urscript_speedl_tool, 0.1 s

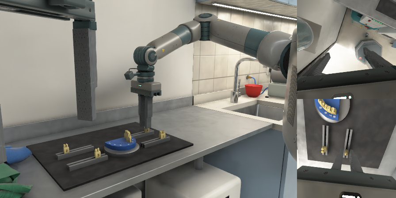R -12 282 923, 0 100 0, -63 0 78, 23. L -109 82 264, 0 100 0, 36 0 93, 128. Base. Camera 336, 0 19 98, 100 0 0

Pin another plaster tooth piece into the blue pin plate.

speedl(in_tool([0.001, 0.000, 0.019, 0.00, 0.00, 0.00]), a=5) # right
rq_move(210) # right
speedl(in_tool([0.000, 0.000, 0.000, 0.00, 0.00, 0.00]), a=5) # left
rq_move(0) # left
set_base([0.000, 0.000, 0.00])
